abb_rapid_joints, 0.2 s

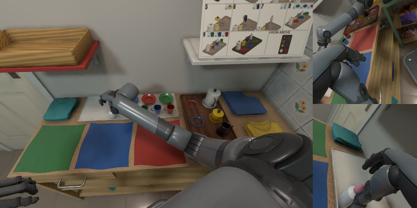R joints 25 13 -28 90 20 -53 6, 660 -38 104, 21 13 -97, 84 49 24, 78, tips 17 -1 123, 28 93 125, 6 94 124, -13 40 66. L joints -21 54 27 125 -82 95 117, 312 280 238, 0 0 -100, -17 99 0, 96, tips 17 13 122, 29 -106 123, 6 -107 125, -18 -107 121. Torso joints 666. Base. Head -28 48. Camera 120 -37 659, 59 -31 -74, -47 -88 0
T_ROB_R: MoveAbsJ [25.1,13.3,-27.8,90.0,19.5,-53.5,6.4], vmax, fine, tool0;
T_ROB_R: g_MoveTo 78.2;
T_ROB_R: Set_thumb [17.0,-1.2,123.4];
T_ROB_R: Set_index [27.8,92.6,124.8];
T_ROB_R: Set_middle [5.6,94.4,124.1];
T_ROB_R: Set_ring [-13.1,40.1,66.3];
T_ROB_L: MoveAbsJ [-21.4,53.9,26.7,125.4,-81.7,94.6,116.9], vmax, fine, tool0;
T_ROB_L: g_MoveTo 96.0;
T_ROB_L: Set_thumb [16.9,12.6,122.0];
T_ROB_L: Set_index [29.1,-106.0,123.5];
T_ROB_L: Set_middle [5.6,-106.9,124.6];
T_ROB_L: Set_ring [-18.0,-107.0,121.0];
Set_torso [666.1];
Set_base [0.0,0.0,0.0];
Set_head [-28.1,48.0];

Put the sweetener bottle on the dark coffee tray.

T_ROB_R: MoveAbsJ [25.2,14.1,-28.7,89.4,19.8,-52.4,7.1], vmax, fine, tool0;
T_ROB_R: g_MoveTo 65.5;
T_ROB_R: Set_thumb [17.0,2.2,123.5];
T_ROB_R: Set_index [27.3,84.8,124.9];
T_ROB_R: Set_middle [5.6,85.5,125.0];
T_ROB_R: Set_ring [-13.3,40.0,66.4];
T_ROB_L: MoveAbsJ [-21.3,53.9,26.8,125.4,-81.7,94.6,117.0], vmax, fine, tool0;
T_ROB_L: Set_thumb [16.8,12.6,122.0];
Set_head [-28.0,48.0];
